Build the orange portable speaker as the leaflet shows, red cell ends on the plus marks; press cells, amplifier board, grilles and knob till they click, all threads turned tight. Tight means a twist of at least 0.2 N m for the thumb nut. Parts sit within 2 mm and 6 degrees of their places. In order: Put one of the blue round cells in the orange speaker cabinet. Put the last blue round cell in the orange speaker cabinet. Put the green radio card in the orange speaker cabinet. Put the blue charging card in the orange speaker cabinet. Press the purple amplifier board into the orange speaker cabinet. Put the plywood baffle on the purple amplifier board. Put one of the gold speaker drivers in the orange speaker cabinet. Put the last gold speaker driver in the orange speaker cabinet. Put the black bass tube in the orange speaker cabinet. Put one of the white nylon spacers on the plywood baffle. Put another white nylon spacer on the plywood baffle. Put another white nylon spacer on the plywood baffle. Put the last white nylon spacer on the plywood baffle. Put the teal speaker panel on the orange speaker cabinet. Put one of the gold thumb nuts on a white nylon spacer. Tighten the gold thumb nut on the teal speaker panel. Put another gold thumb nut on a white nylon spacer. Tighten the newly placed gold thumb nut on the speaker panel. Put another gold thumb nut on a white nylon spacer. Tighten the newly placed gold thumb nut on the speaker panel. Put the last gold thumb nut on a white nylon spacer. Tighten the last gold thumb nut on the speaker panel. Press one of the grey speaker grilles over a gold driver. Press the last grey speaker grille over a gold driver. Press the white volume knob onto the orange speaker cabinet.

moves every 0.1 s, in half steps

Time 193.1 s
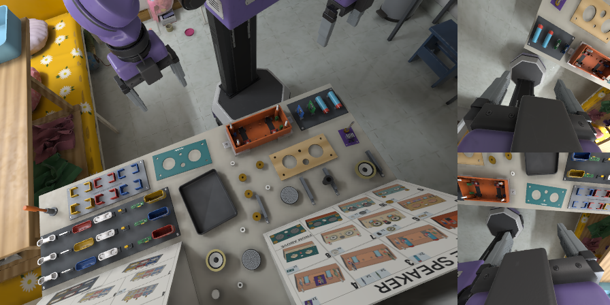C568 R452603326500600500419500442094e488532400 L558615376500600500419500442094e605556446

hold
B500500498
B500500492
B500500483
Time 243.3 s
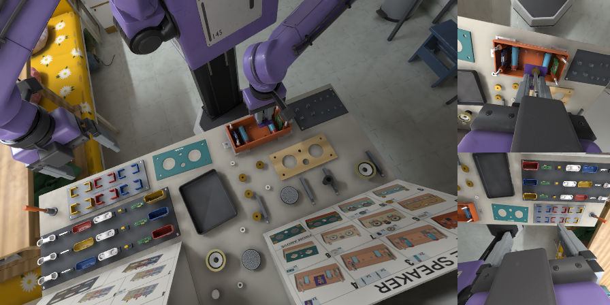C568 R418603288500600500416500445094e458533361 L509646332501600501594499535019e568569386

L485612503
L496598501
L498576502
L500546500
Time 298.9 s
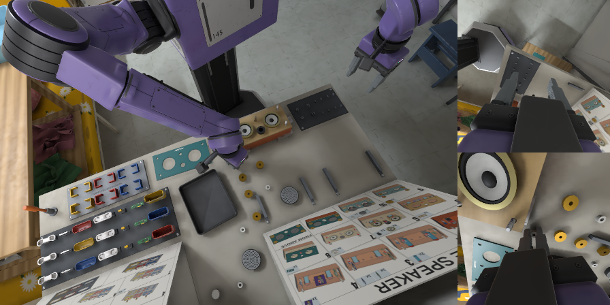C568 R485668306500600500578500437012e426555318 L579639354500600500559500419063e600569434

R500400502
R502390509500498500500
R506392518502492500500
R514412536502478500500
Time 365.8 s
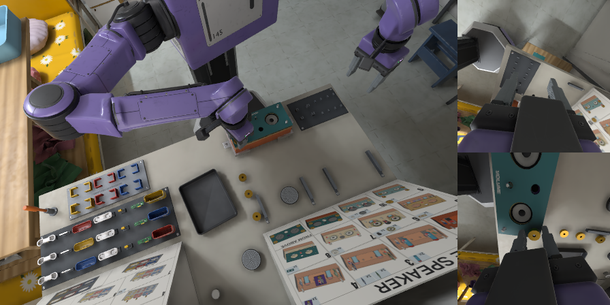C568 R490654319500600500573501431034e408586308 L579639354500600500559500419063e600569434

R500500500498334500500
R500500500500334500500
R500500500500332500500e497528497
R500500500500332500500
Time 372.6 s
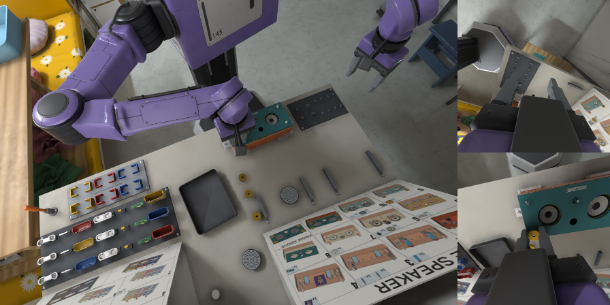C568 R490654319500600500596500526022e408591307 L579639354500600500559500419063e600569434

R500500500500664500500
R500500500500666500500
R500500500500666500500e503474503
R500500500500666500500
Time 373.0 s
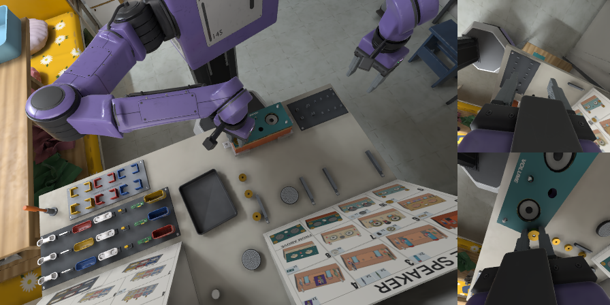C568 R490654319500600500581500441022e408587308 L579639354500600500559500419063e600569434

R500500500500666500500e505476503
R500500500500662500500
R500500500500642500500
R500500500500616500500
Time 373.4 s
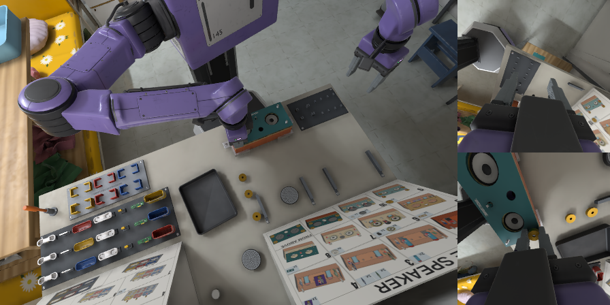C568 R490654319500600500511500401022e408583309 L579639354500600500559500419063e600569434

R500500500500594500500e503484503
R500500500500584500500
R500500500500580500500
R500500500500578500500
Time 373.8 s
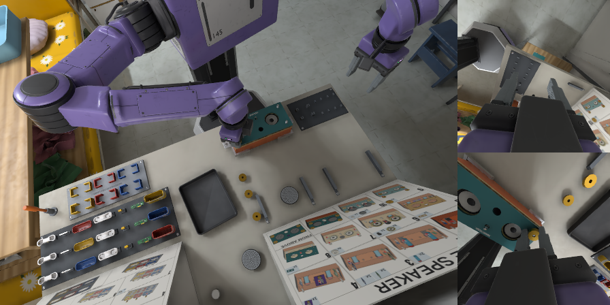C568 R490654319500600500465500406022e409580309 L579639354500600500559500419063e600569434

R500500500500578500500e503488503
R500500500500578500500
R500500500500578500500
R500500500500578500500
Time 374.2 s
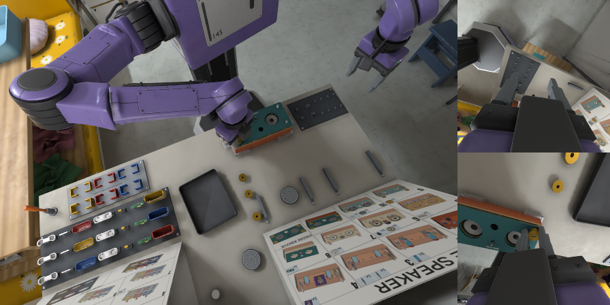C568 R490654319500600500430500429022e410578310 L579639354500600500559500419063e600569434

R500500500500578500500e505486503
R500500500500578500500
R500500500500578500500
R500500500500578500500
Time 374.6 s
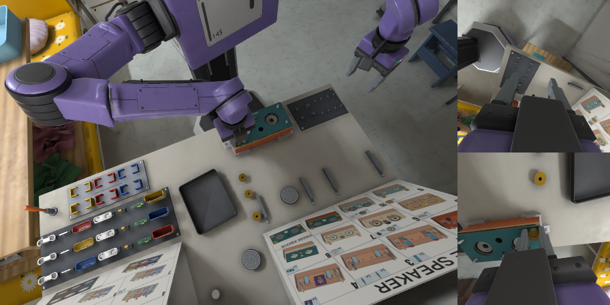C568 R490654319500600500407500464022e410575310 L579639354500600500559500419063e600569434

R500500500500578500500e505482505
R500500500500578500500
R500500500500578500500
R500500500500576500500e505482505
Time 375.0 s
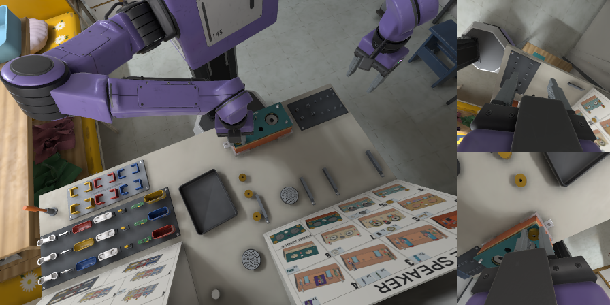C568 R490654319500600500400500504022e411572311 L579639354500600500559500419063e600569434

R500500500500498500500
hold
hold
hold
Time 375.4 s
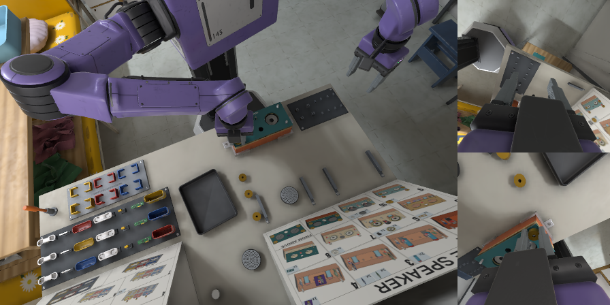C568 R490654319500600500400500500022e411572311 L579639354500600500559500419063e600569434

hold
R500500500500510500500
R500498500500524500500
R500498500500538500500
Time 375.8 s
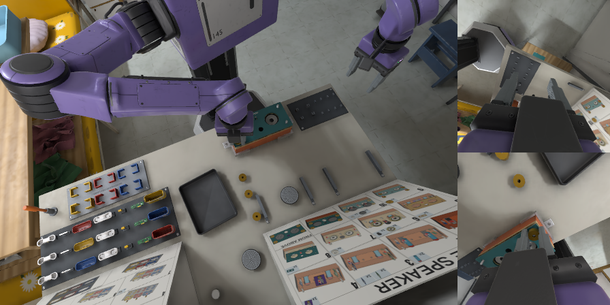C568 R490654319500600500400500505022e412571311 L579639354500600500559500419063e600569434

R500498500500542500500e502492502
R500498500500534500500
hold
hold
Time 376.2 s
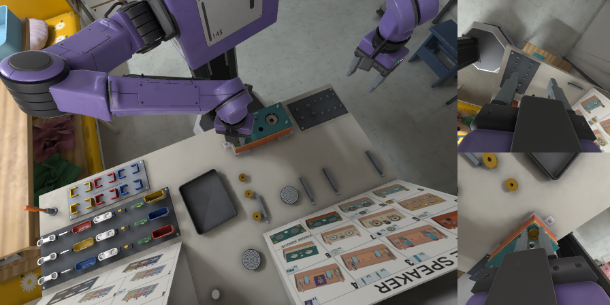C568 R490654319500600500402500521022e412570312 L579639354500600500559500419063e600569434

hold
hold
hold
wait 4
R500496500500510500500
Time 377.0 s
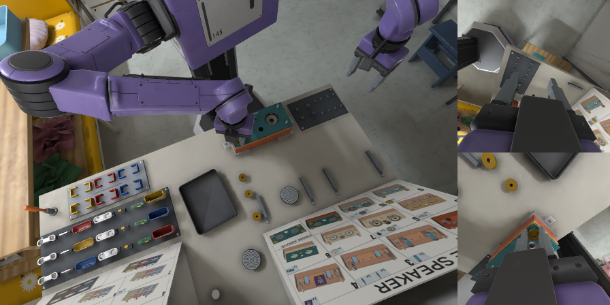C568 R490654319500600500402500522022e412570312 L579639354500600500559500419063e600569434

R500496500500516500500
R500496500500516500500
hold
hold
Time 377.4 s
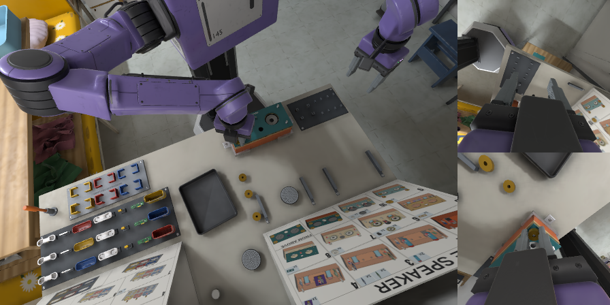C568 R490654319500600500404500528022e412570312 L579639354500600500559500419063e600569434

hold
hold
R500498498500504500511
hold
R500496498
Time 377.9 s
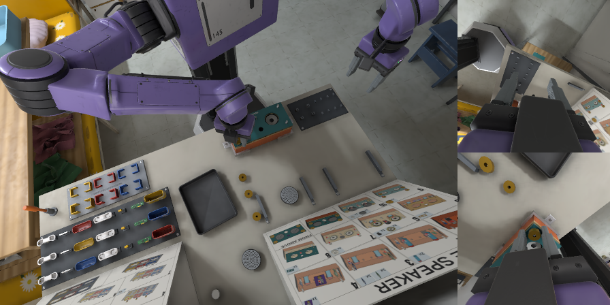C568 R490654319500600500404500529033e412569312 L579639354500600500559500419063e600569434

hold
R500490502
R500470502
R500448492500496500500
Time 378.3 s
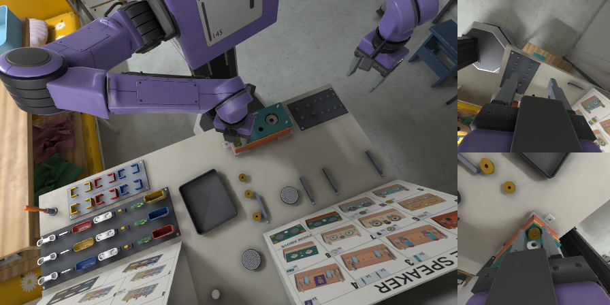C568 R490653319500600500404500529033e412569312 L579639354500600500559500419063e600569434

R502432474500492500500e483486512
R506442448500472500500e487502505
R510470422500440500500e494524490
R509504406500410500503e504542481
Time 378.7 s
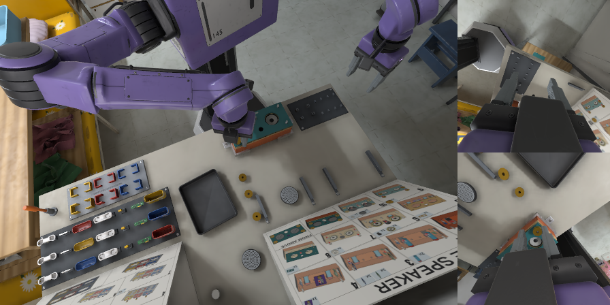C568 R491644312500600500401500517033e410568313 L579639354500600500559500419063e600569434

R511532400500394500500e512552474
R508554410500406500500e514554474
R507576426500438500500e520552476
R504582448e519546480
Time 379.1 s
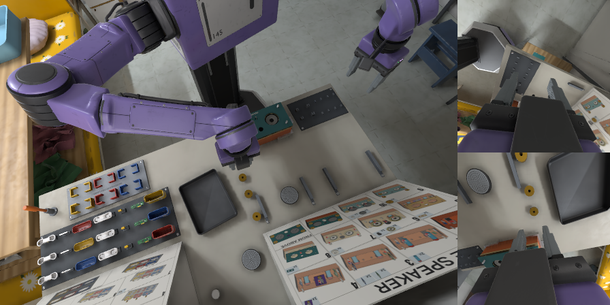C568 R493650298500600501405500468036e412576310 L579639354500600500559500419063e600569434

R501576469498488500500
R501554486
R501532496
hold
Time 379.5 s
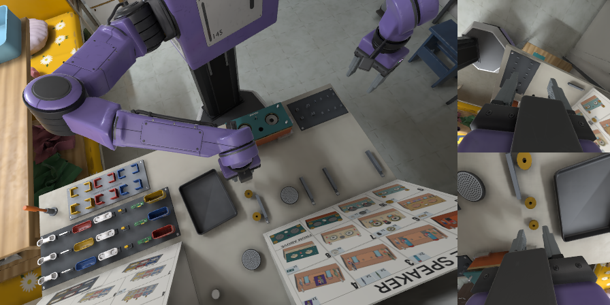C568 R493660294500600500407500463036e414580308 L579639354500600500559500419063e600569434

hold
R500502500
hold
hold
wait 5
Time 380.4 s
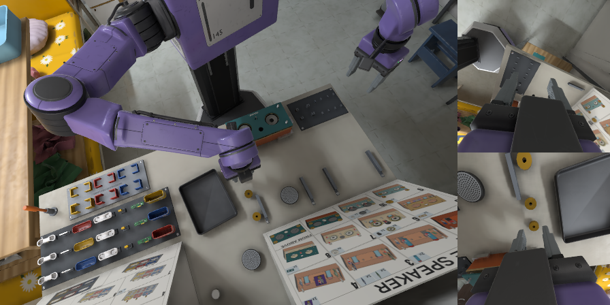C568 R493661294500600500407500463036e414581308 L579639354500600500559500419063e600569434

R500512500
R500524502
R498540502
R498546500
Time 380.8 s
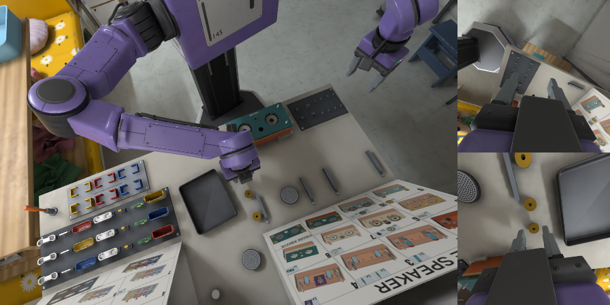C568 R493665294500600500407500463036e414582307 L579639354500600500559500419063e600569434

R500544500
R500536500
R500522500
hold
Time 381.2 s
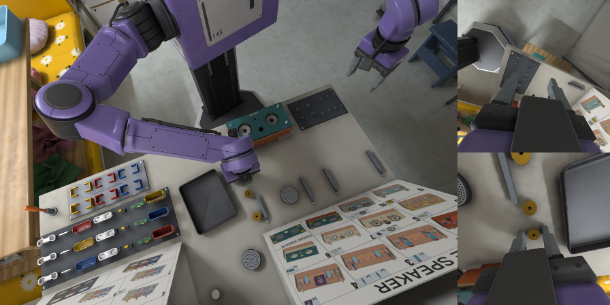C568 R493670294500600500407500463036e416583306 L579639354500600500559500419063e600569434

hold
hold
R500500500500500502464
hold
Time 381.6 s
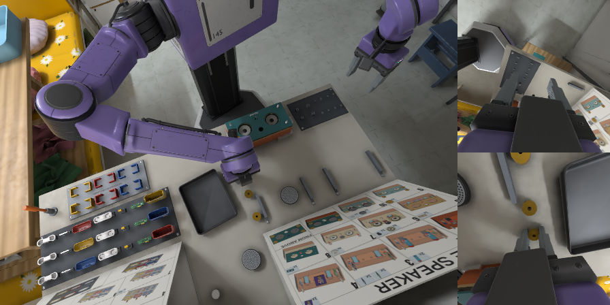C568 R493670294500600500407500463022e416584306 L579639354500600500559500419063e600569434

hold
hold
hold
hold
R500478500e491498502
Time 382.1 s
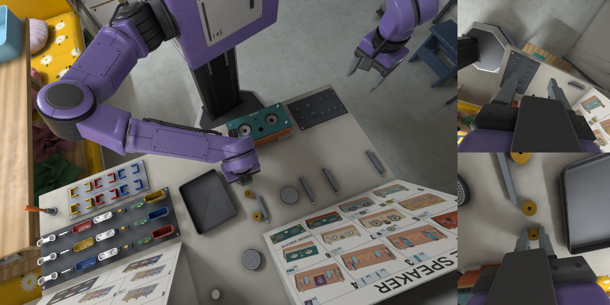C568 R493670294499600500407499463022e416583306 L579639354500600500559500419063e600569434

R500450500e484488507
R500414500e479474512
R500390502500496500500
R500392508500476500500
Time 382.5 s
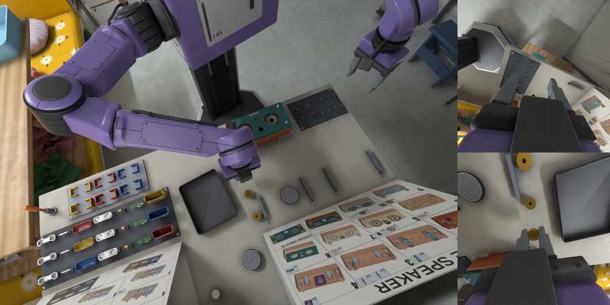C568 R493658294500600500407500462022e414581308 L579639354500600500559500419063e600569434

R496410516500452500500
R494436525500418500500e480494508
R493456529500390500500e481508504
R492472535500370502500e482518500
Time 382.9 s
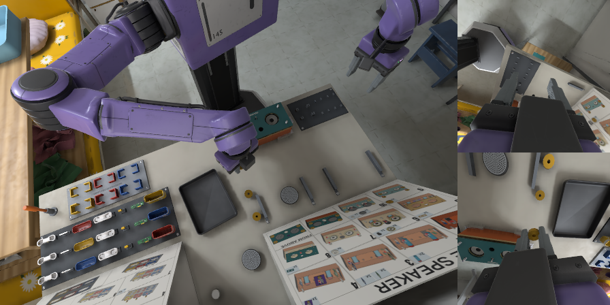C568 R492647298500600499432500426022e410578309 L579639354500600500559500419063e600569434

R492482537500362502500e486520499
R493486541500360502500e486522499
R493488541500360500500e488522499
R491490541500358500500e485520501
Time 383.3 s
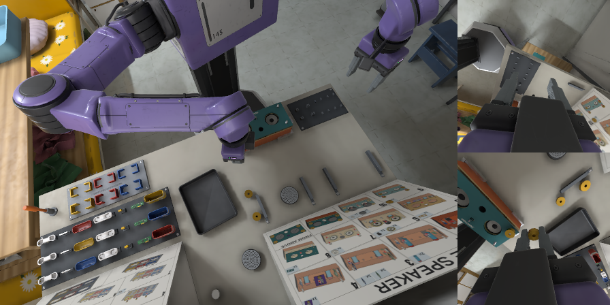C568 R491645304500600499501499400022e408581309 L579639354500600500559500419063e600569434

R491492539500358500500e490522500
R491492539500358500500e490520500
R493492539500358500500e494522499
R491490539500358500500e492520500
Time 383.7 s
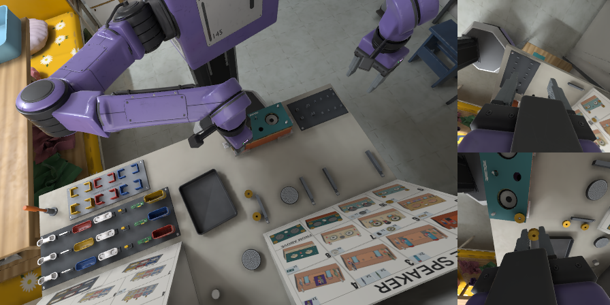C568 R490644310501600500570499429022e406584309 L579639354500600500559500419063e600569434

R491492541500358500500e492520500
R491492541500358500500e492518500
R491492541500358500500e496520499
R493490539500358500500
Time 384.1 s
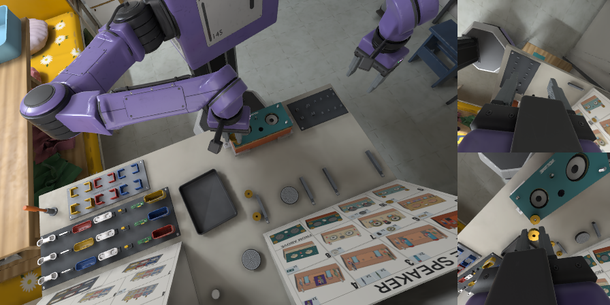C568 R488642317501600500600499498022e404587309 L579639354500600500559500419063e600569434

R493490539500358500500
R493490539500358500500
R491492539500358500500e500520498
R491492539500358500500e498520498
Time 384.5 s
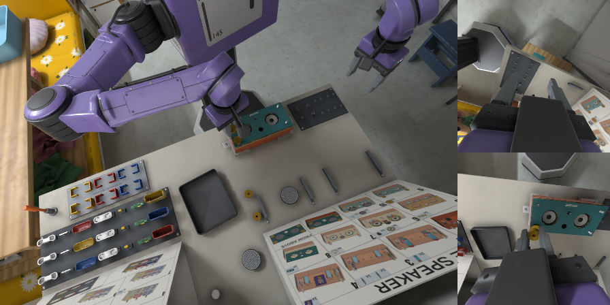C568 R487641323500600500573500568022e404590309 L579639354500600500559500419063e600569434

R491492539500358500500e503524497
R492492537500360500500
R492494537500360500500
R493498531500360500500
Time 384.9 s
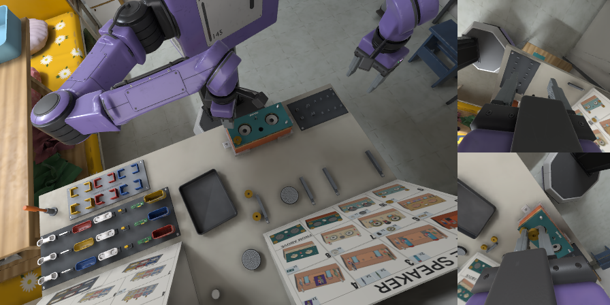C568 R486640328500600500506500600022e404593309 L579639354500600500559500419063e600569434

R493506529500366500500e507524497
R494528527500396500500e505532497
R496548526500432500500e505540497 Le500498500
R496558518
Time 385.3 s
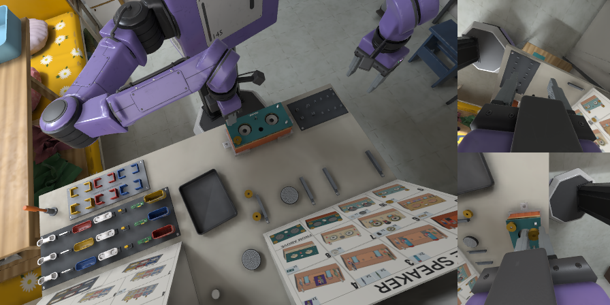C568 R485644333500600500454500589022e405597308 L579639354500600500559500419063e600569434

R497556512500484500500
R499538506
R500520502500498500500
hold
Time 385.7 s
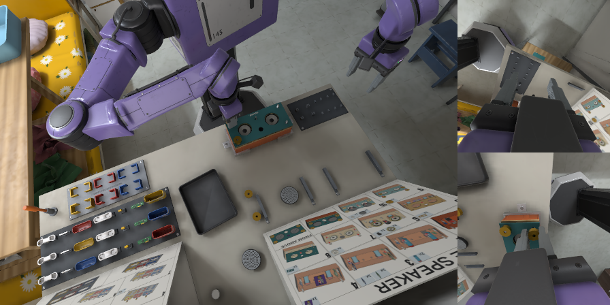C568 R485650334500600500450500587022e405601308 L579639354500600500559500419063e600569434

R500502500
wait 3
R500502500
R500506500
R500508500
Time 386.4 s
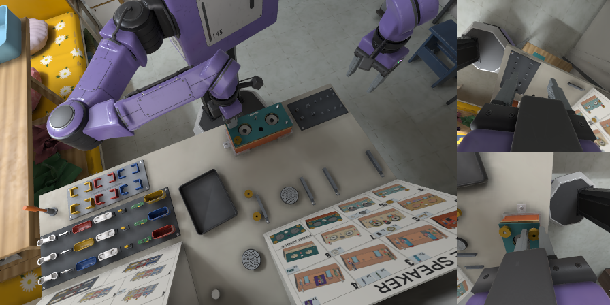C568 R485651333500600500450500587022e405602308 L579639354500600500559500419063e600569434

R500510500
R500512500
R500514500
R500512500
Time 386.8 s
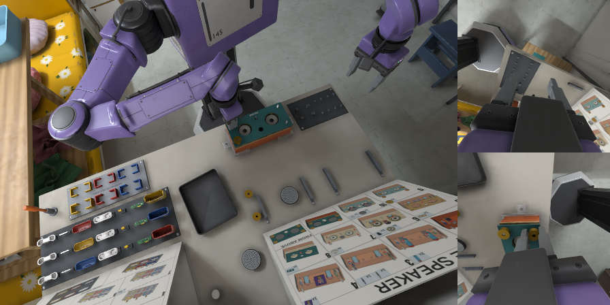C568 R485653333500600500450500587022e405602308 L579639354500600500559500419063e600569434

hold
hold
hold
R500502500500548500500
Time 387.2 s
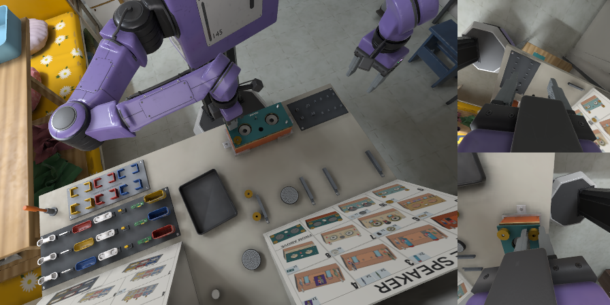C568 R485653333500600500451500587022e405603308 L579639354500600500559500419063e600569434

R500502500500596500500e498490500
R500502500500636500500
R500502500500652500500
R500502500500658500500e500478500
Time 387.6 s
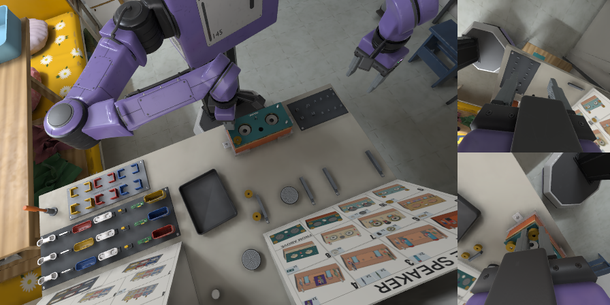C568 R485653333500600500517500599022e405600308 L579639354500600500559500419063e600569434

R500502500500660500500
R500502500500660500500
R500502500500660500500e502480500
R500502500500660500500
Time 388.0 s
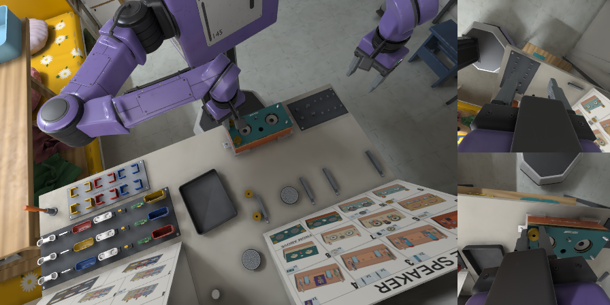C568 R485653333500600500586500551022e405596308 L579639354500600500559500419063e600569434

R500502500500660500500
R500502500500660500500e502478500
R500502500500660500500
R500502500500660500500
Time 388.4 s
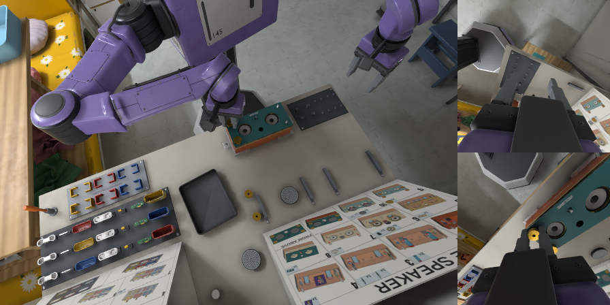C568 R485653333500600500595500468022e405593308 L579639354500600500559500419063e600568434

R500502500500660500500e500476502
R500502500500660500500
R500502500500660500500e502480502
R500502500500660500500
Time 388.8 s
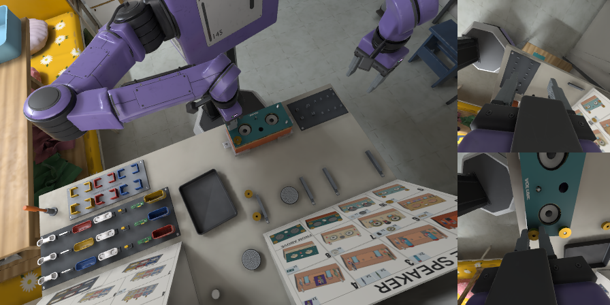C568 R485653333500600500538500407022e405589309 L579639354500600500559500419063e600569434

R500502500500660500500e502476502
R500502500500662500500
R500502500500662500500e503476503
R500502500500660500500
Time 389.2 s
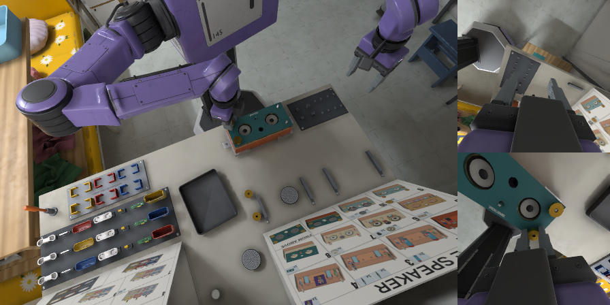C568 R485654333500600500454500411022e406584309 L579639354500600500559500419063e600569434

R500502500500660500500e503478503
R500502500500660500500
R500502500500660500500
R500502500500660500500e506468508
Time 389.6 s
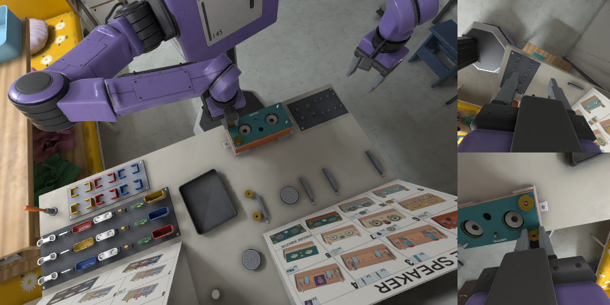C568 R485654333500600500403500477022e406580310 L579639354500600500559500419063e600569434

R500502500500652500500
R500502500500612500500
R500502500500566500500
hold
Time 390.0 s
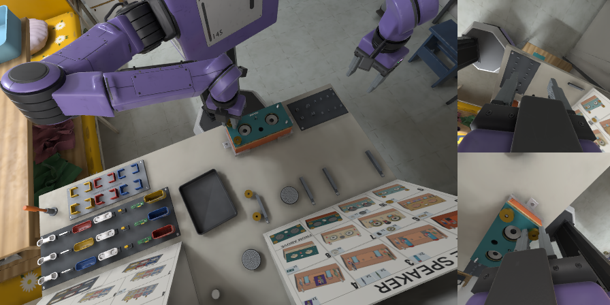C568 R485654333500600500406500534022e407576311 L579639354500600500559500419063e600569434

hold
hold
hold
R500500500
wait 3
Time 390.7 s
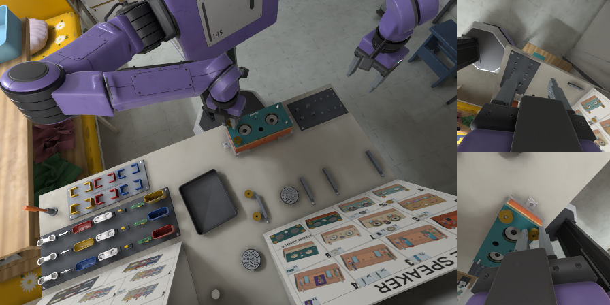C568 R485654333500600500407500537022e407575311 L579639354500600500559500419063e600569434

R500500500500450500511
R500502500500400500500e495526493
R500502500500360500500
R498502500500342500500
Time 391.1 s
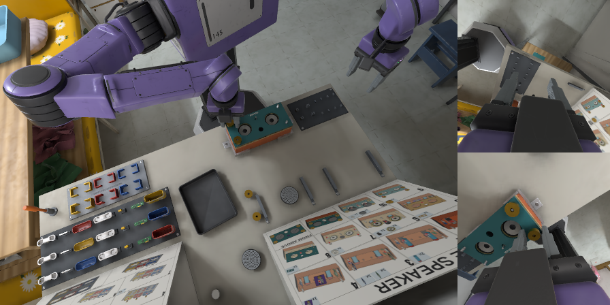C568 R485654334500600500400500498033e407578311 L579639354500600500559500419063e600569434

R498500500500336500500e493532494
R500500500500334500500
R500500500500334500500e497538493
R500500500500334500500
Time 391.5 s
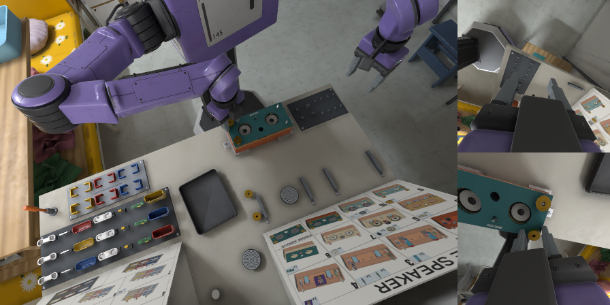C568 R485654333500600500438500422033e406583310 L579639354500600500559500419063e600569434

R500500500500334500500
R500500500500332500500e497530495
R500500500500332500500
R500500500500332500500
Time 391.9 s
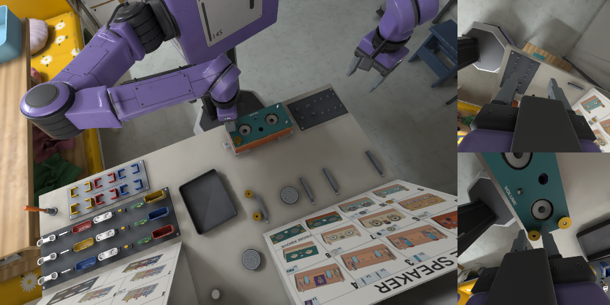C568 R485654333500600500523500403033e405587309 L579639354500600500559500419063e600569434

R500500500500334500500e495526497
R500500500500334500500
R500500500500334500500e495528497
R500500500500334500500
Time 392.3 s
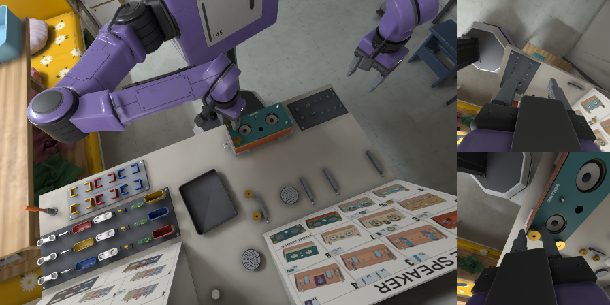C568 R485654333500600500590500457033e405591309 L579639354500600500559500419063e600569434

R500500500500334500500e497530497
R500500500500334500500
R500500500500332498500
R500500500500332498500e498528500
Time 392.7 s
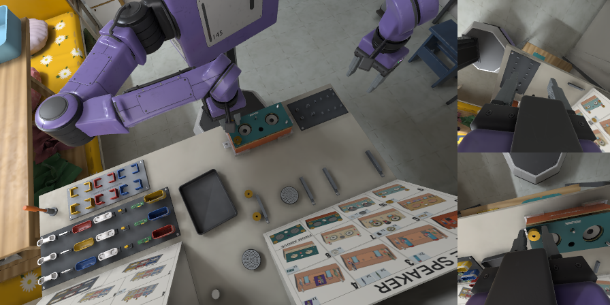C568 R485654333500600500590500544033e405595308 L579639354500600500559500419063e600569434

R500500500500332498500
R500500500500334500500
R500500500500334500500e500528500 Le500502500
R500500500500342500500
